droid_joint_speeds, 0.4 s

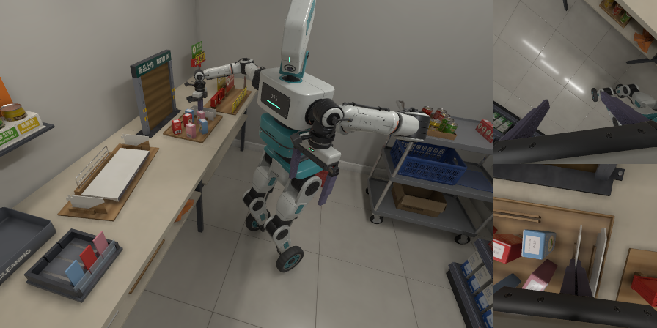R joints 103 112 -113 91 -95 79 -153, 223 -655 41, 0 0 -100, -73 -69 0, 2. L joints 13 111 6 110 116 -100 21, 326 441 307, 0 0 -100, 0 -100 0, 128. Torso joints 366. Base. Camera 843 846 851, -45 -66 -60, -85 52 7

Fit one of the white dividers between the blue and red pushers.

[0.09, 0.06, 0.24, 0.08, -0.05, 0.32, 0.00, 1.00, 0.00, 0.00, 0.00, 0.00, 0.00, 0.00, 0.00, 0.00, 0.000, 0.000, 0.000, 0.000]
